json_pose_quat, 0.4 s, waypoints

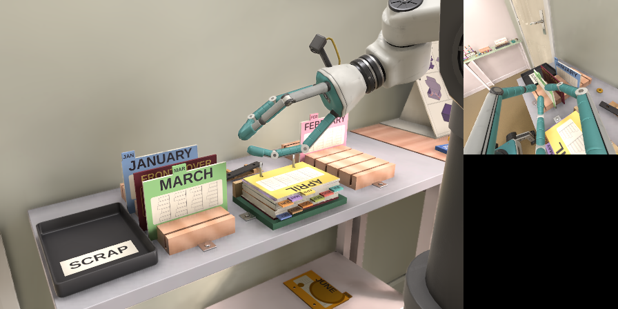R 430 -83 937, 29 86 -43, 57 -52 -64, 21, tips 0 -17 199, 15 8 199, -15 8 200. Base. Camera -93 255 1144, 81 -47 -35, -51 -86 -2
{"arm": {"position": [0.430, -0.083, 0.937], "rotation": [0.454, -0.823, -0.191, -0.284], "gripper": 0.021, "thumb": [0.000, -0.017, 0.199], "index": [0.015, 0.008, 0.199], "middle": [-0.015, 0.008, 0.200]}, "base": [0.000, 0.000, 0.000]}

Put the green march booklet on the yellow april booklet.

{"arm": {"position": [0.454, -0.048, 0.943], "rotation": [0.345, -0.820, -0.407, -0.210], "middle": [-0.015, 0.008, 0.199]}}
